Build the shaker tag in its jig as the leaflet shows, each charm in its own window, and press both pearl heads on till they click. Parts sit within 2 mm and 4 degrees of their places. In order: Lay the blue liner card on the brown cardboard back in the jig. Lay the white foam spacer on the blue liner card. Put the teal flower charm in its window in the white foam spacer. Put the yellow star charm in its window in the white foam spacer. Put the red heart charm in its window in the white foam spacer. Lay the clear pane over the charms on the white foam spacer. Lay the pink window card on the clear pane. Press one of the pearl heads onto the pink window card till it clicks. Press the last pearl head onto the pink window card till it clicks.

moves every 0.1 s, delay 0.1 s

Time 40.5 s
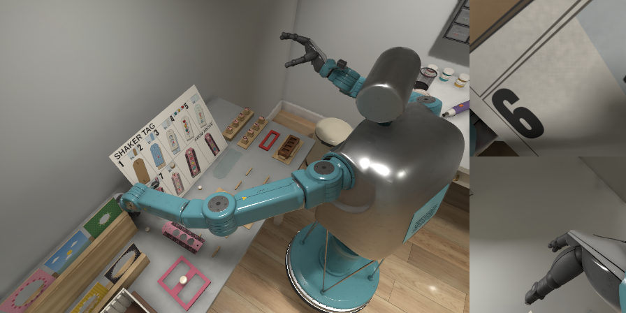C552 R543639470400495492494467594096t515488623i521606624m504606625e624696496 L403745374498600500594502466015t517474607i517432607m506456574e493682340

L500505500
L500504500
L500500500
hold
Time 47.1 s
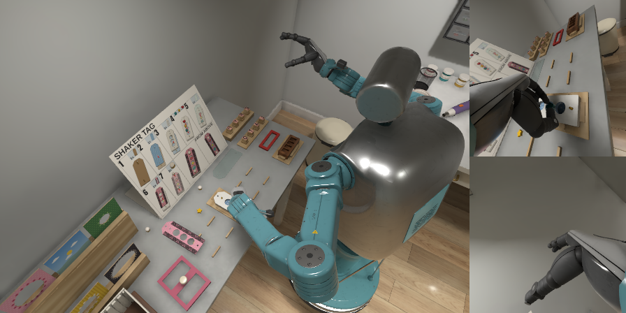C552 R543639470400495492494467594096t515488623i521606624m504606625e624696496 L507735373499600501516501401005t517468607i518440608m506455564e542653295

L504509501
hold
hold
hold
hold
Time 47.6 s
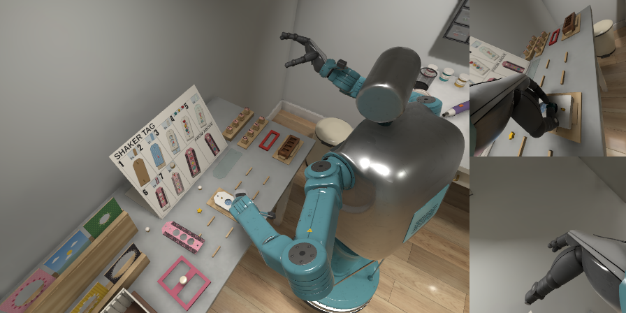C552 R543639470400495492494467594096t515488623i521606624m504606625e624696496 L508738373500600500515500401005t518468607i518440609m506455564e539653295

L499500500500501501500
L499500500500504501500
L500501500499505500500
L500502500
L499504500500502500500
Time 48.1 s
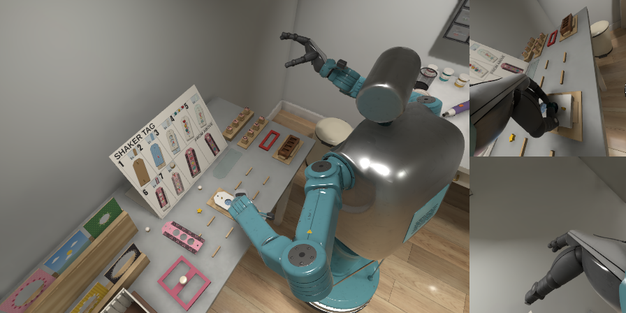C552 R543639470400495492494467594096t515488623i521606624m504606625e624696496 L508738373499600500511500401005t518468607i518440609m506455564e539654295

L499505500
L500505500
L500504500
L500504500
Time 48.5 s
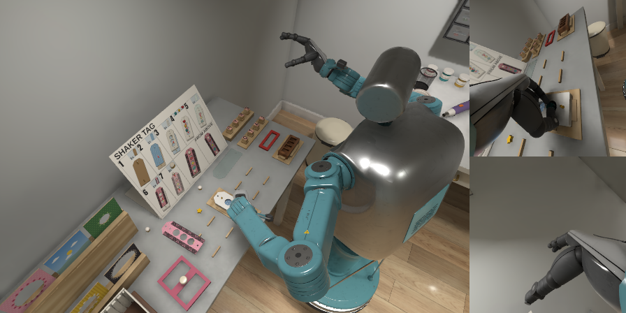C552 R543639470400495492494467594096t515488623i521606624m504606625e624696496 L508740373499600500509500400005t518468607i518440609m506455564e537655295

L500500500
hold
hold
hold
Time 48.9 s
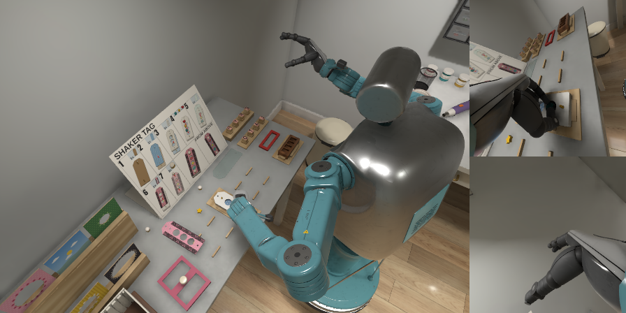C552 R543639470400495492494467594096t515488623i521606624m504606625e624696496 L508740373499600500509500400005t518468607i518440609m506455564e537655296

hold
hold
L501500499
hold
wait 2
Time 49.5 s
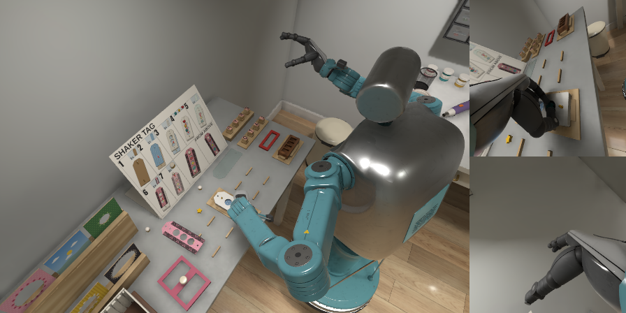C552 R543639470400495492494467594096t515488623i521606624m504606625e624696496 L508740373499600500509500400005t518468607i518440609m506455564e537655295

hold
Lt500498499i501503498
Lt500499499i500501499
Lt500501500i500499500
Lt500502500
Lt500503500i500498500
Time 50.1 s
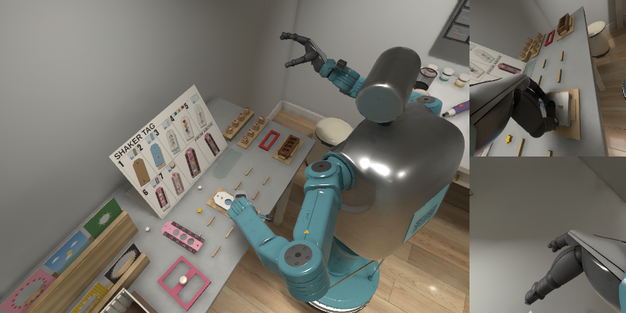C552 R543639470400495492494467594096t515488623i521606624m504606625e624696496 L508740373499600500509500400005t518468606i518440609m506455564e537655295

Lt499506500i499493499m500501503
Lt499505501i499492499m500500506
Lt499503500i499494499m500501507
Li500498500m500500506
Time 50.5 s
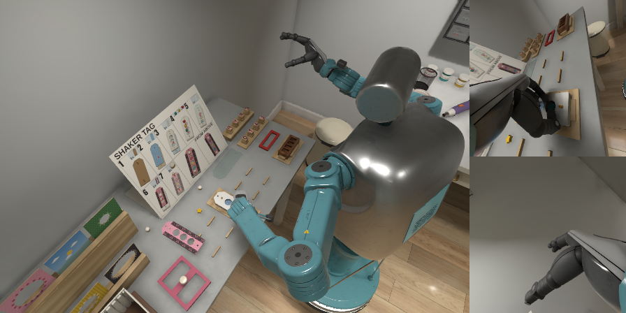C552 R543639470400495492494467594096t515488623i521606624m504606625e624696496 L508740373499600500509500400013t518473607i517434608m506456567e537655295

Lm500500504
Lm500500503
hold
L500499500
L500491500
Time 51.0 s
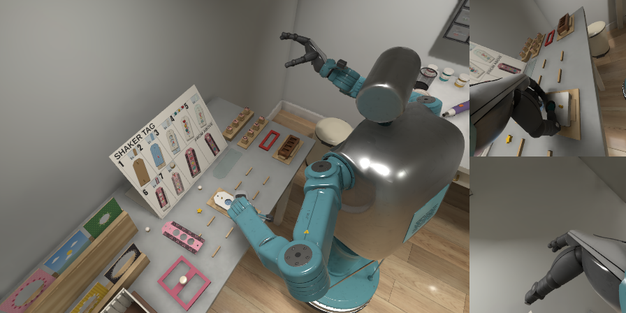C552 R543639470400495492494467594096t515488623i521606624m504606625e624696496 L508740373499600500509500400015t517474606i517432608m506456574e537655295

L497484500
L483482500500502500500
L466486500500503501500
L454491501500504501500
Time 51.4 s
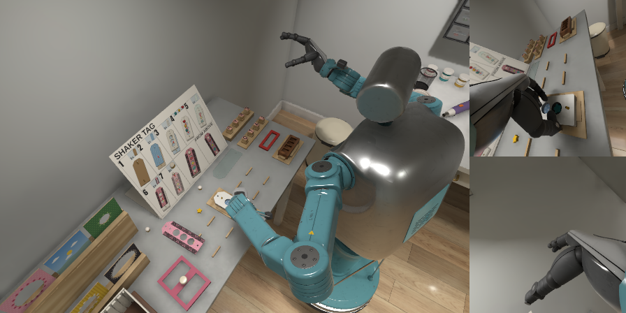C552 R544639470400495492494467594096t515488623i521606624m504606625e624696496 L505735373499600500508500400015t517474606i517432608m506456574e539655295

L450495501500505501500
L449499501500505500500
L450504501500504499500
L455510501499504499500
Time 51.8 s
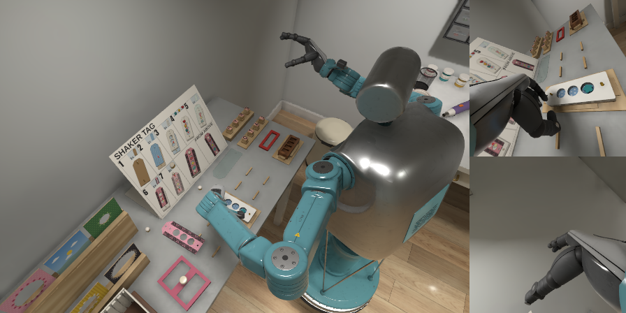C552 R543639470400495492494467594096t515488623i521606624m504606625e624696496 L485732373499600500501500400015t517474606i517432608m506456574e528663298

L463514501499504500500
L479517500
L492516499
L499510499
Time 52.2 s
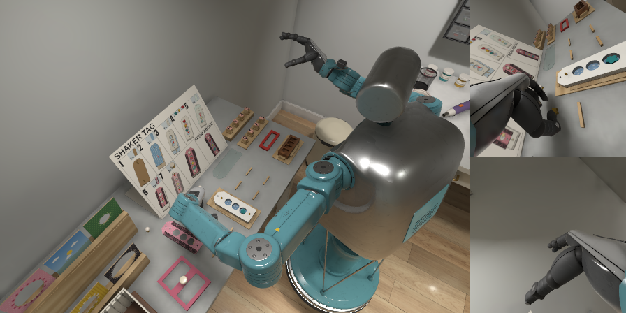C552 R543639470400495492494467594096t515488623i521606624m504606625e624696496 L470737373500600500496500400015t517474606i517432608m506456574e517668305

hold
hold
hold
hold
L498504503500500499500
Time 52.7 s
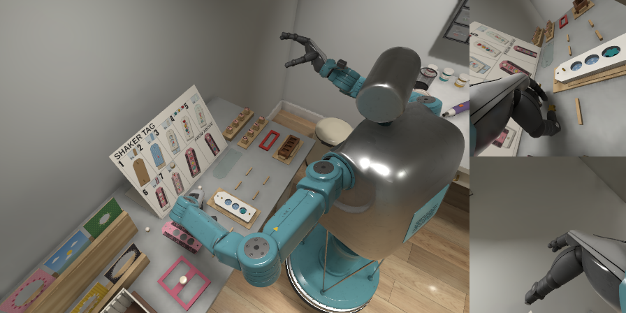C552 R543639470400495492494467594096t515488623i521606624m504606625e624696496 L470740373500600500496500400015t517474606i517432608m506456574e516669305

L496509506
L497511505
L499509501
L500505500
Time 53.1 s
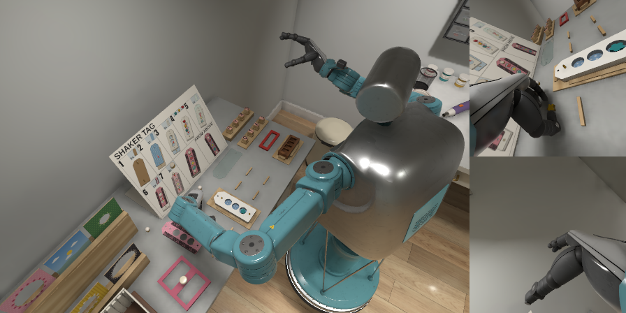C552 R543639470400495492494467594096t515488623i521606624m504606625e624696496 L469743375501600500496500400015t517474606i517432608m506456574e514670307

hold
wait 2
Lt500497500i500503500
Lt500495500i500505500
Li500505500
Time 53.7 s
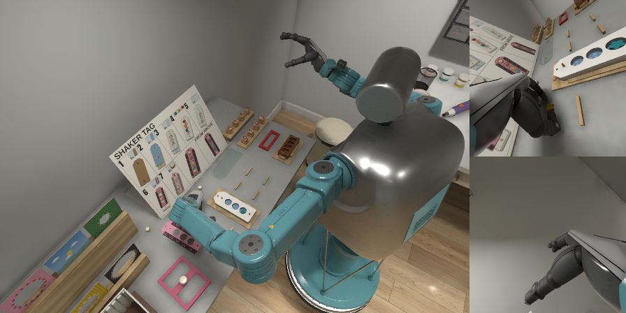C552 R543639470400495492494467594096t515488623i521606624m504606625e624696496 L469744375501600500496500400014t517474606i517432608m506456574e514670307

Li501505500
Li501505500
Lt500499500i500505500
Lt500498500i500505500
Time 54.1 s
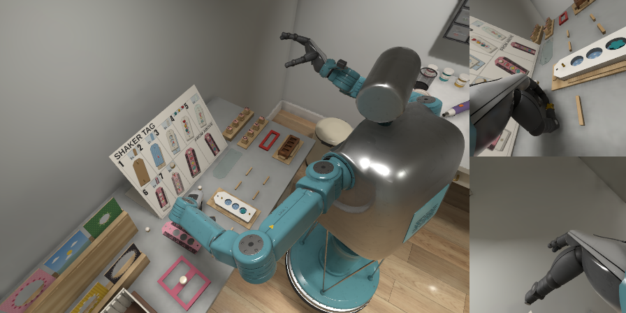C552 R543639470400495492494467594096t515488623i521606624m504606625e624696496 L469744375501600500496500400007t517469607i518438608m506456574e514670307

Lt500499500i500501500
L500501500500501500500t501499498i501502498m500500499
Lt501498498i501503497m500500497
hold
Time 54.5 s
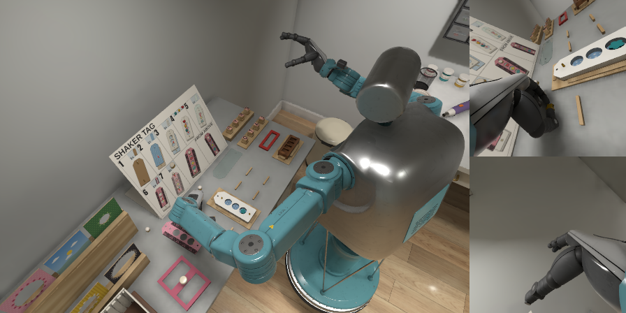C552 R543639470400495492494467594096t515488623i521606624m504606625e624696496 L469744375500600500496500400005t518469606i518441608m506456574e514670307

Lt500497499i500505499m500500497
Lm500500497
Lm500500497
Li501505498m500500497
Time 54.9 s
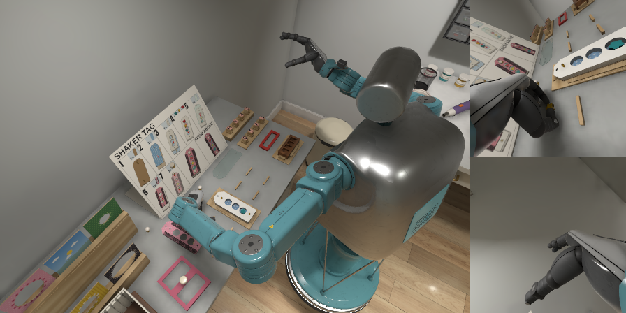C552 R544639470400495492494467594096t515488623i521606624m504606625e624696496 L469744375500600500496500400005t518468607i518441608m506456570e513670307

hold
L500501499t500497498m500500497
hold
hold
L500499500
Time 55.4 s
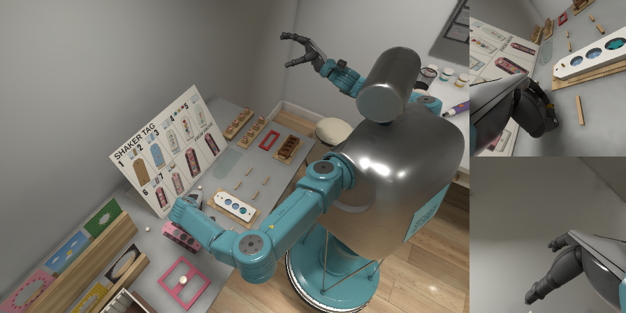C552 R543639470400495492494467594096t515488623i521606624m504606625e624696496 L469744375500600500496500400005t518468607i518441609m507456566e514670307

L500497500
L500494500
L500492500
L500494500
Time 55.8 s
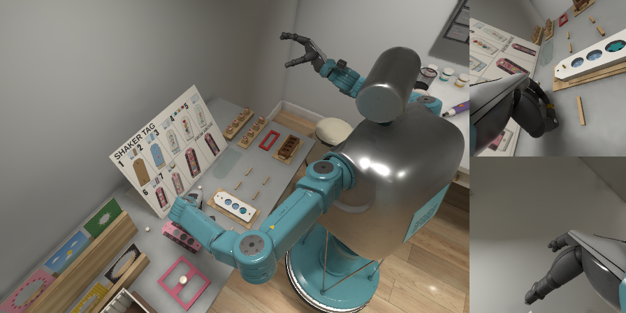C552 R543639470400495492494467594096t515488623i521606624m504606625e624696496 L469742375500600500496500400005t518468607i518441609m507456565e514670307

hold
hold
hold
L500489500
L504479501
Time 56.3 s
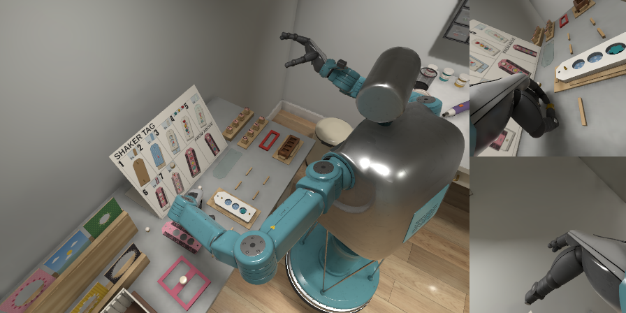C552 R543639470400495492494467594096t515488623i521606624m504606625e624696496 L469741375500600500496500400005t518468607i518441609m507456565e514669307

L520476502500503500500
L537480503500506500500t500498499i501504498m500499500
L549487503500508500500t500499499m500500501
L554496504500509500500m500500502
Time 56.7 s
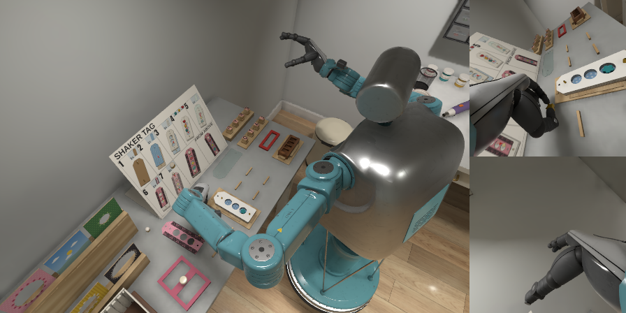C552 R543639470400495492494467594096t515488623i521606624m504606625e624696496 L477732376500600500491500400005t518468607i518441609m507456565e519666303

L554504505500509499500e519495488
L549509504500507499500t499498498e515498492
L531514502501505499500
L512517501t500497498m500500499
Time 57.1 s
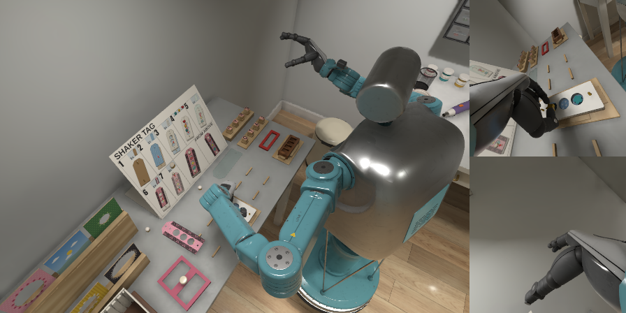C552 R543639470400495492494467594096t515488623i521606624m504606625e624696496 L498733377500600499480499402005t518468607i519441608m507456567e528663298

L502512501t500498498
L500505500
Lt500499499
Lm500500501
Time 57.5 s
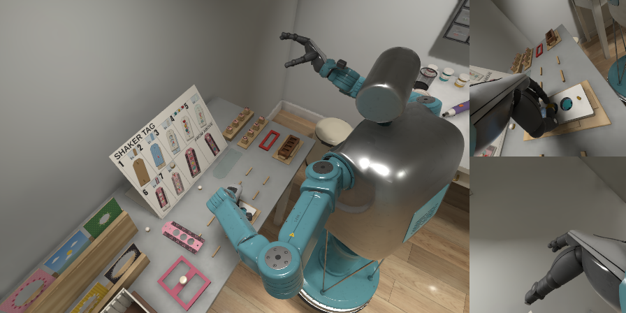C552 R543639470400495492494467594096t515488623i521606624m504606625e624696496 L502738378500600500478500403005t517468607i519441609m507456566e527664298

hold
hold
L500500500500498500500
L500500500500495500500
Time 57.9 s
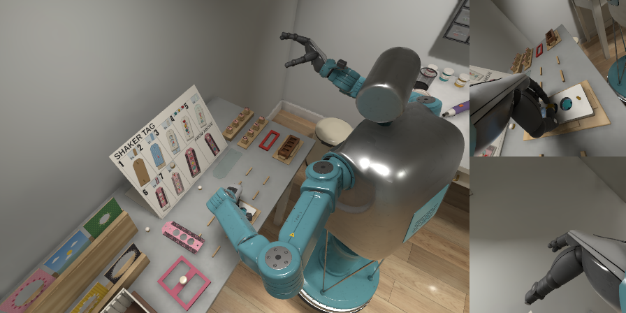C552 R543639470400495492494467594096t515488623i521606624m504606625e624696496 L502738378501600500478500402005t518468607i519441608m507456567e527664298

L500500500500493501500
L499501500500494501500
L499503500500496500500
L500505500500498500500
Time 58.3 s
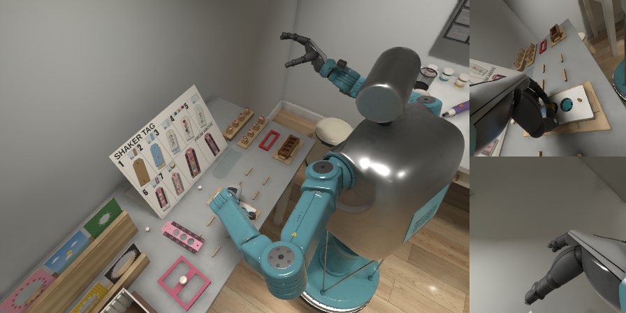C552 R544639470400495492494467594096t515488623i521606624m504606625e624696496 L501738378500600500486500401005t518468607i519441608m507456567e529663298

L500505500
L501505500
L500506500
L500506500
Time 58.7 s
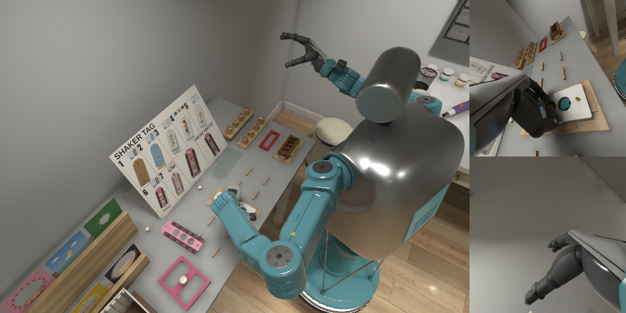C552 R543639470400495492494467594096t515488623i521606624m504606625e624696496 L502740378500600500487500401005t518468607i519441608m507456567e528663298

L500500500
hold
L500500500
hold
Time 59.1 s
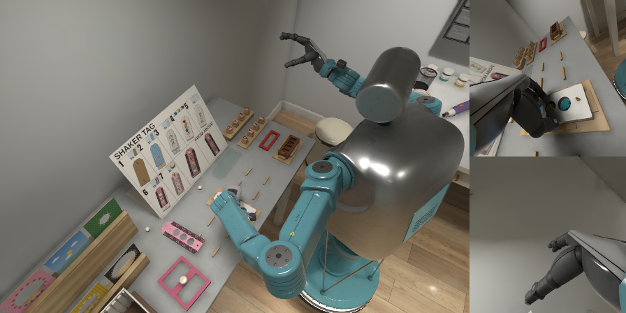C552 R543639470400495492494467594096t515488623i521606624m504606625e624696496 L502740378500600500487500401005t518468607i519441608m507456567e528663298

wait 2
Li500502499
Lt500499500i500501500
Lt500501500i500499500
Lt500502500i500498500
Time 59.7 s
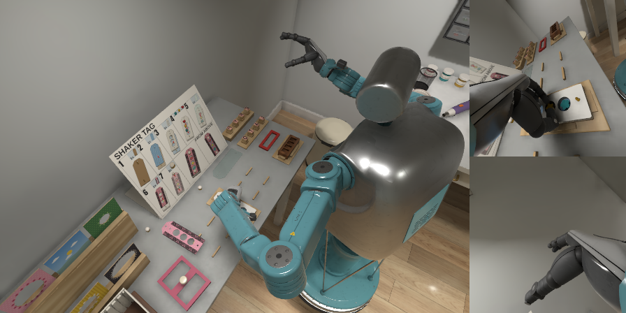C552 R543639470400495492494467594096t515488623i521606624m504606625e624696496 L502740378500600500487500401005t518468607i519441608m507456567e528663298

Lt500503500i500497500
Lt499506500i499492500m500500503
Li499492500m500500505
Lt500503499i499493499m500500505
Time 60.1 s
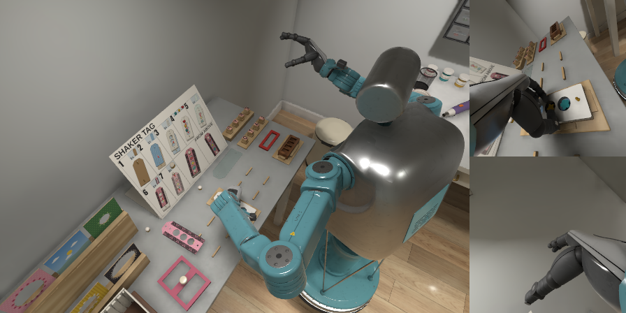C552 R543639470400495492494467594096t515488623i521606624m504606625e624696496 L502740378500600500487500401012t517473607i518436608m507456569e528663298

Li499495499m500500504
Li499498500
Li500501500
Lm500500501
L500498500
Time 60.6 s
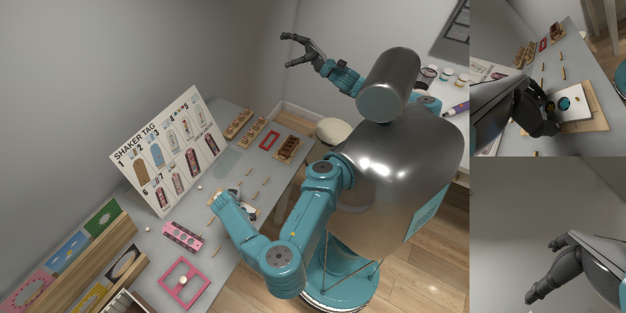C552 R543639470400495492494467594096t515488623i521606624m504606625e624696496 L502740378500600500487500401016t517475606i517431607m507456574e528663298

L500492500
L500484500
L500477500
L500475500
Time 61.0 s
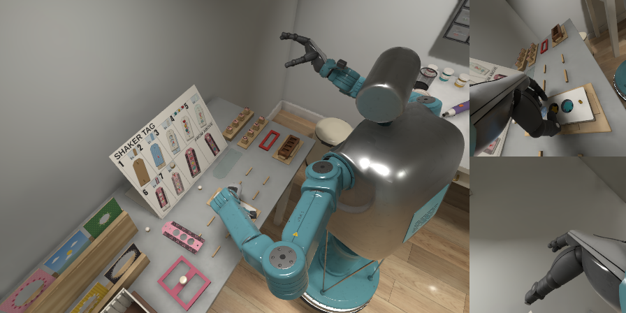C552 R543639470400495492494467594096t515488623i521606624m504606625e624696496 L502736378500600500487500401016t517475606i517432607m506456574e529662298

L500479500
L500486500
hold
hold
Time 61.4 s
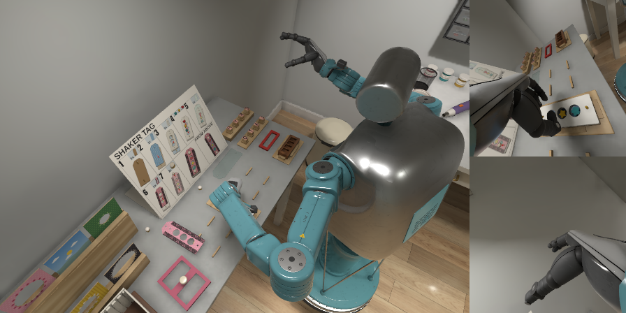C552 R543639470400495492494467594096t515488623i521606624m504606625e624696496 L502728378499600500487500401016t517475606i517432607m506456574e532661296

L500500500
hold
Lt501499501i500499501
Lt518490503i499486507m499500510
Lt539472499i501459508m498483538
Lt547454486i503442500m497436550
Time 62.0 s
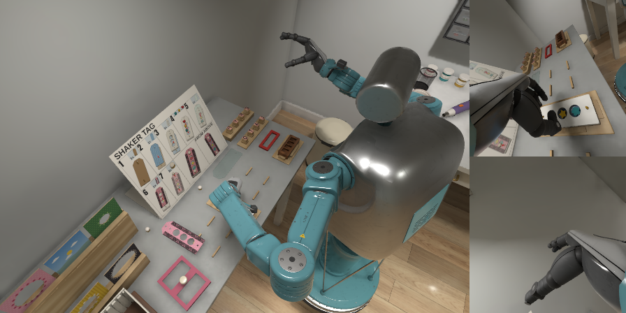C552 R543639470400495492494467594096t515488623i521606624m504606625e624696496 L502728378500600500487500401015t521473608i517429609m506457576e532661296

Lt532442472i507444487m498401525
Lt503443465i509463481m500406491
Lt489462476i507486490
Lt494483486i503495495m501488492
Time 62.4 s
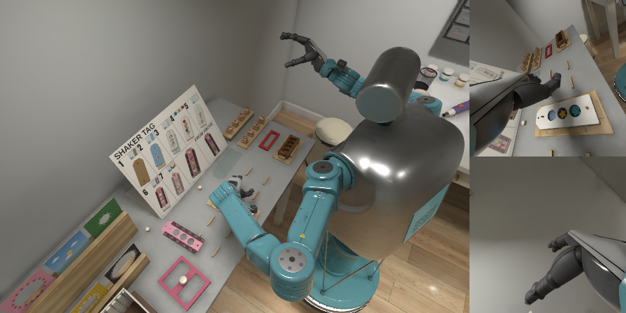C552 R543639470400495492494467594096t515488623i521606624m504606625e624696496 L502728378500600500487500401035t570415586i523364604m503367618e532661296

Lt497501501i497513512m500512509
Lt497518511i491543526m499557521
Lt485533515i491577526m500593493
Lt473543508i495577513m502588460
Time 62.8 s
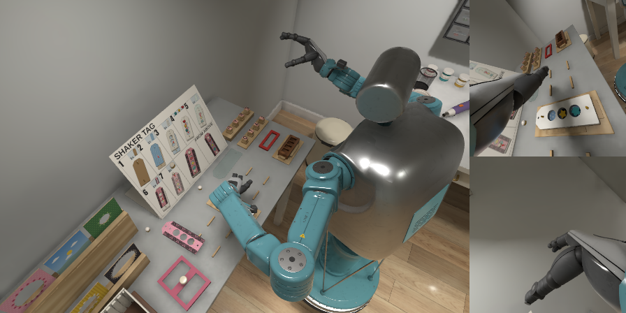C552 R543639470400495492494467594096t515488623i521606624m504606625e624696496 L502728378500600500487500401017t559402579i522373612m504369619e532661296

Lt468541496i499550501
hold
Li500506499
Lt494506498m500501494
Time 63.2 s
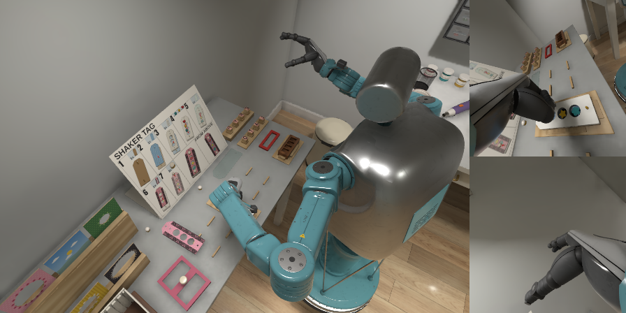C552 R543639470400495492494467594096t515488623i521606624m504606625e624696496 L502728378500600500487500401000t528449584i516446626m506456580e532661296

L500498501500499500500t497503498m500500495
L499491505500496501500i501504499
L499481509501492502500
L498471514501488503500
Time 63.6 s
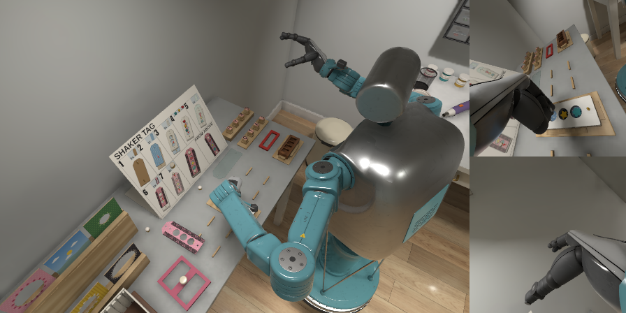C552 R543639470400495492494467594096t515488623i521606624m504606625e624696496 L501726379499600500490500401000t522455581i517450625m506457575e532660296

L497464521503485503500
L495465531505485505500
L493471539508488506500e483493511
L492482546510493507500e472500516
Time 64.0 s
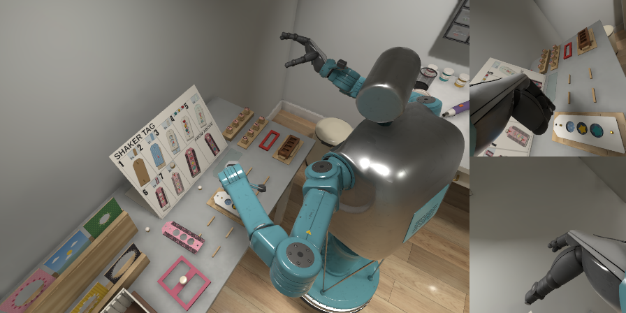C552 R544639470400495492494467594096t515488623i521606624m504606625e624696496 L500712387493600503509504400000t522456580i517452625m506456574e532655298

L490490550512496508500e466506519
L490494552513498509500e462515524
L491495553513499509500
L491495553513499509500
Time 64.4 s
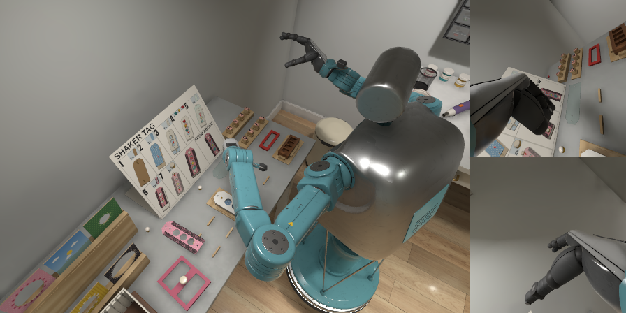C552 R543639470400495492494467594096t515488623i521606624m504606625e624696496 L495707408481597517515520403000t522456580i517452625m506456574e518657306

L490495552513498508500
L489496552512497508500
L488497553511494507500
L488498554509491505500
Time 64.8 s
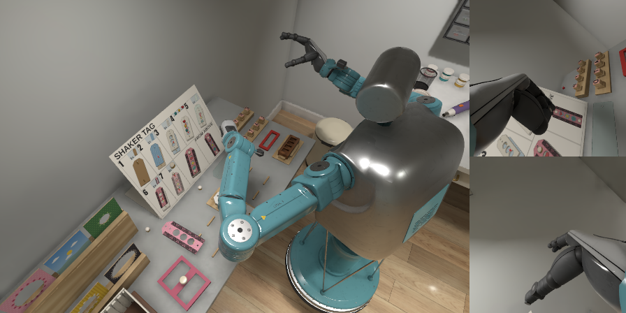C552 R543639470400495492494467594096t515488623i521606624m504606625e624696496 L490704431470589533514539409000t522456580i517452625m506456574e502671320

L488499554508489503500
L488500552506485500500e484536566
L488502549504483498500e491530568
L490503544502482497500e497524566
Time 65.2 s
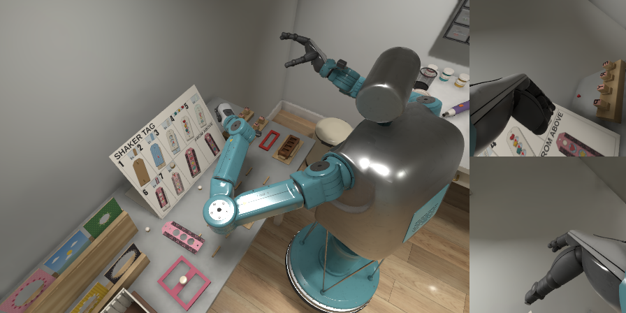C552 R543639470400495492494467594096t515488623i521606624m504606625e624696496 L485703454462584538527549417000t522456580i517452625m506456574e492688345

L491505538501482495500e502518560
L491504532500482494500e505511554
L492504529499482493500e508506551
L493505527498482493500
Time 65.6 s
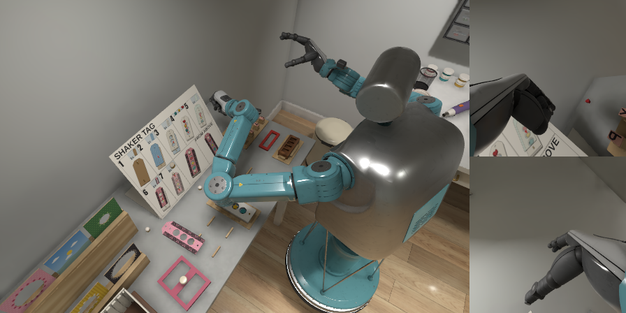C552 R543639470400495492494467594096t515488623i521606624m504606625e624696496 L481704470459586530550548428000t522456580i517452625m506456574e492696370

L493505527498483493500
L492505527499483492500
L492507527499483492500
L492511528499483493500
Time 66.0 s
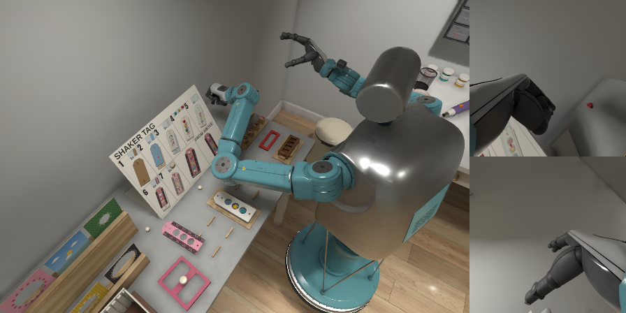C552 R543639470400495492494467594096t515488623i521606624m504606625e624696496 L477706481464591519572540443000t522456580i517452625m506456574e497696390

L491519530500484495500
L490531530501486497500
L489540528502488498500
L490542525502491500500
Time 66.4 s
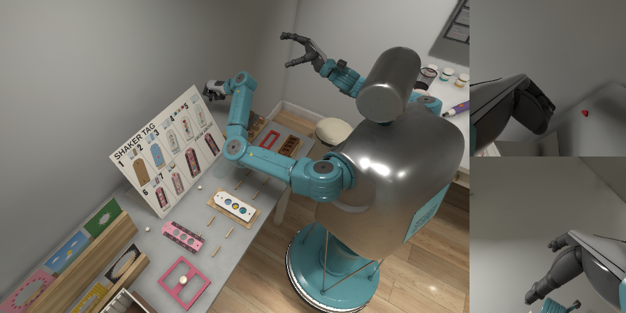C552 R543639470400495492494467594096t515488623i521606624m504606625e624696496 L474714493469594511587533462000t522456580i517452625m506456574e506696407

L492538520502494501500
L494529514
L495519509
L497509504
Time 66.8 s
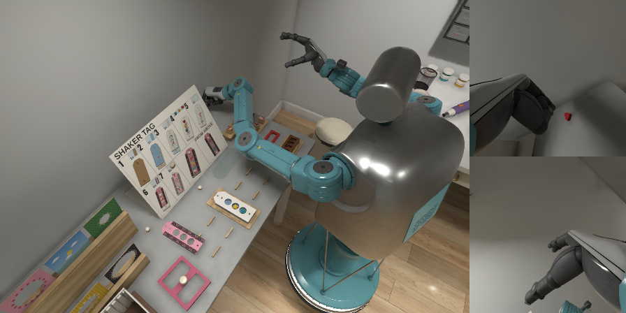C552 R543639470400495492494467594096t515488623i521606624m504606625e624696496 L470730502469594510590533472000t522456580i517452625m506456574e516698417

hold
hold
hold
hold
